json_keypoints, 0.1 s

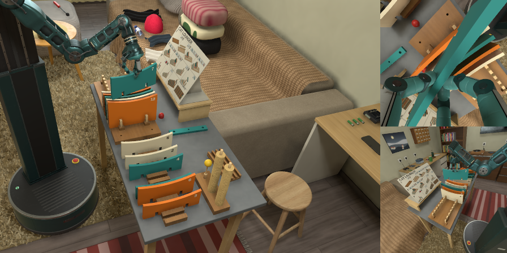R 302 401 1103, 3 0 -100, -100 1 -3, 5, tips 0 -19 153, 6 4 148, -5 3 151. Base. Camera 1454 -388 2014, -51 55 -66, 66 74 11
{"arm": {"points": [297.4, 400.7, 1223.1, 314.1, 400.6, 1103.6, 289.0, 400.9, 1102.7], "thumb": [0.0, -19.3, 153.1], "index": [6.1, 3.5, 147.7], "middle": [-5.4, 3.1, 151.3]}, "base": [0.0, 0.0, 0.000]}

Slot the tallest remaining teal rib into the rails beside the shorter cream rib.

{"arm": {"points": [313.5, 407.0, 1217.5, 329.6, 406.2, 1097.8, 302.5, 406.6, 1097.2], "thumb": [0.0, 4.2, 140.4], "index": [-9.7, -5.4, 135.8], "middle": [17.5, -9.8, 132.5]}, "base": [-32.8, -0.3, 0.023]}
